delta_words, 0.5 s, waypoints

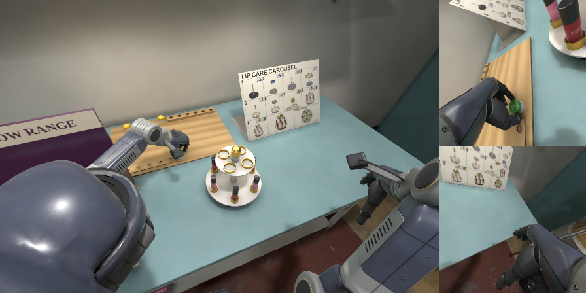R 346 408 224, 0 100 0, 56 0 83, 96, tips 15 -12 123, 21 106 124, 4 106 125, -13 107 122, -28 104 102. L -165 577 527, -14 98 11, -63 0 -78, 17, tips 15 -24 125, 15 -69 126, 6 -44 74, -10 -40 66, -22 -39 59. Base. Head 34 45. Camera 608, 0 71 70, 100 0 0

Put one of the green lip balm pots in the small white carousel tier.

Rt500500500 L right 0 close 17t501488497i502514497m500500497r500500497l501500497 B500500500 E500500
